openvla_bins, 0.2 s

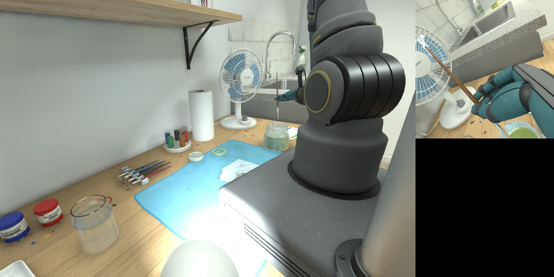R 281 -159 761, -67 3 74, 73 -12 67, 3, tips 13 32 104, 20 48 105, 6 47 106. Base. Camera 1128, -6 -92 -39

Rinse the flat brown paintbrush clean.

129 132 129 126 128 128 0 128 128 128 128 128 128 128 128 128 128 128 128
